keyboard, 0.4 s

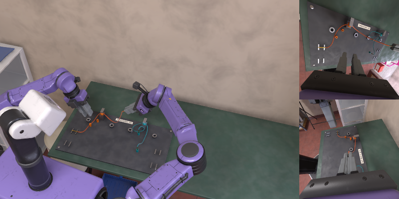R -55 1033 897, -68 71 19, 26 -1 97, 2. L -240 1052 891, 40 91 -9, 89 -41 -20, 18. Base. Camera 1196, 3 73 68, 100 -4 0

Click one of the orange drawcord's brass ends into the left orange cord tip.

R> x2 L> d57 r7 w12 i21 e40 l15
